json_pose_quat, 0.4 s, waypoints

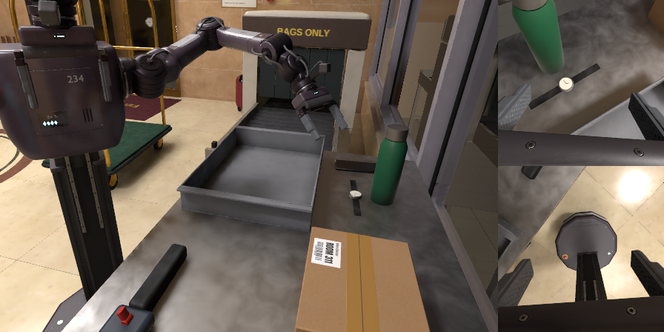R 375 15 337, 0 0 -100, 0 -100 0, 110. L 417 626 189, 69 17 -71, 19 -98 -4, 110. Camera 1053 -2 495, -78 45 -44, 50 87 2
{"right": {"position": [0.375, 0.015, 0.337], "rotation": [0.001, 1.000, 0.000, -0.001], "gripper": 0.110}, "left": {"position": [0.417, 0.626, 0.189], "rotation": [0.057, -0.920, -0.081, -0.378], "gripper": 0.110}}

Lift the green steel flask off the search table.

{"right": {"rotation": [0.000, 1.000, 0.000, 0.000]}, "left": {"position": [0.448, 0.703, 0.141], "rotation": [0.091, -0.799, -0.124, -0.582]}}
